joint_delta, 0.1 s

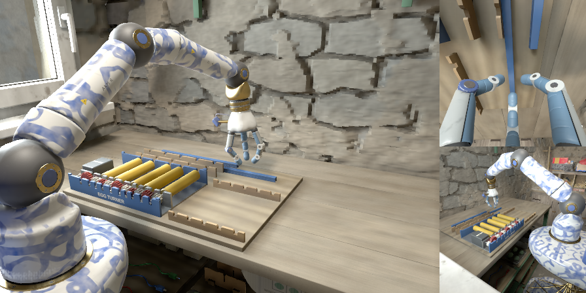R joints -6 51 -27 66 15 65 15, 641 -115 67, 1 -13 -99, 84 -53 7, 33, tips 0 -25 146, 21 12 146, -22 13 146. Torso joints 459. Base. Camera -223 -541 433, 81 49 -32, 51 -86 -3

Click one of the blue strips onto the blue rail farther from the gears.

R514488555501491509360495t500503499i496497499m503498499 B500500500
